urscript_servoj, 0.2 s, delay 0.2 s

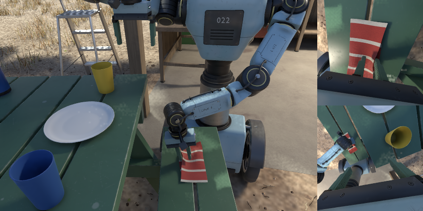R joints 133 64 -107 124 118 -98 60, 319 -276 896, 0 0 -100, 0 -100 0, 110. L joints 49 -16 -80 47 43 -89 74, 391 -90 462, -3 19 -98, 17 -97 -19, 26. Torso joints 38. Camera 1002 6 1114, -80 -25 -55, -27 96 -5
servoj([2.3272, 1.1099, -1.8602, 2.1639, 2.0611, -1.7172, 1.0415]) # right
rq_move(0) # right
servoj([0.8599, -0.2858, -1.3886, 0.8181, 0.7571, -1.5567, 1.2914]) # left
rq_move(195) # left
set_torso([0.038])

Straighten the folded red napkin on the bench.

servoj([2.3291, 1.1096, -1.8590, 2.1619, 2.0633, -1.7197, 1.0406]) # right
servoj([0.8591, -0.2054, -1.3216, 0.9875, 0.7853, -1.6094, 1.5844]) # left
rq_move(137) # left
set_torso([0.037])
